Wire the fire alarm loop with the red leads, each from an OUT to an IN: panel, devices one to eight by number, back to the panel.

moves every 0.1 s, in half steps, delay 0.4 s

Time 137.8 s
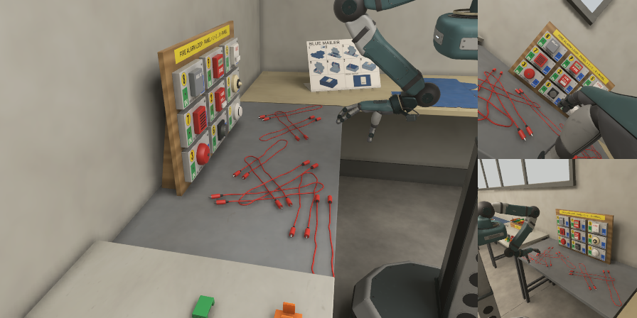C526 R592616538455588513419453534096t515488623i521606624m504606625e582520546

hold
B505500500
B518500500
B534500500
B546500500
B549500500
B545500500
B533500500
B517500500
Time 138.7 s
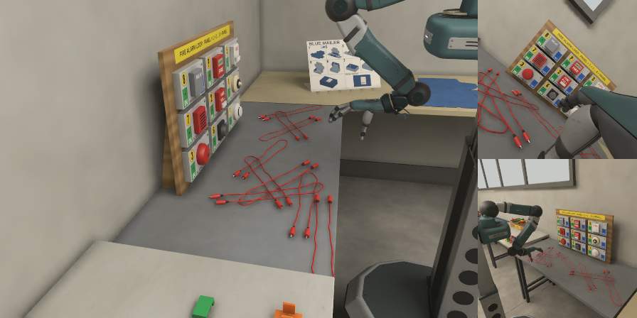C526 R586616540454588514419452534096t515488623i521606624m504606625e575520549

hold
hold
hold
hold
hold
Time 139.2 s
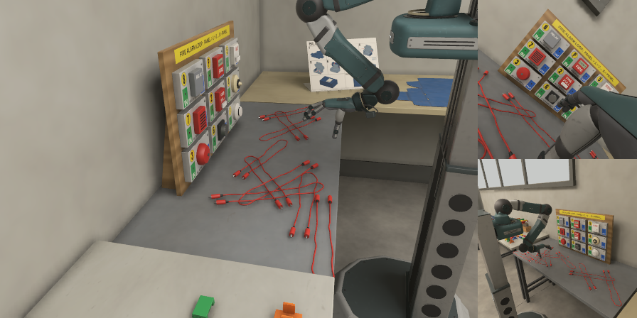C526 R566616548455588513419453534096t515488623i521606624m504606625e556520556

hold
hold
hold
hold
R500502500
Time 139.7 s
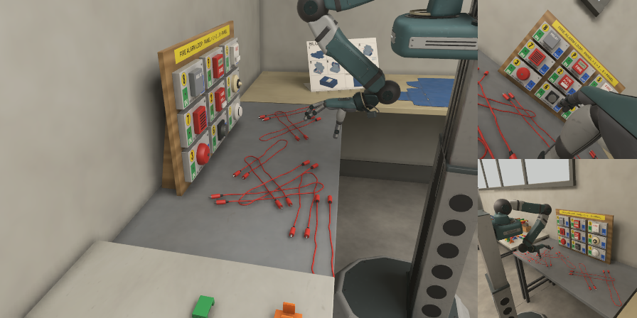C526 R566616548455588513419453534096t515488623i521606624m504606625e556520556

R500508500e500510500
R500522500e500522500
R500534500e500534500
R500544500e500544500
R500554500e501552499
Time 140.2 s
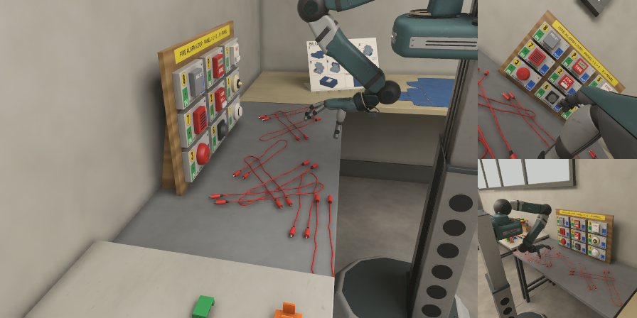C526 R566616548455588513419453534096t515488623i521606624m504606625e556520556

R500548500e501548499
R500544500e500544500
R500542500e500542500
R500540500e500540500
R500538500e500538500
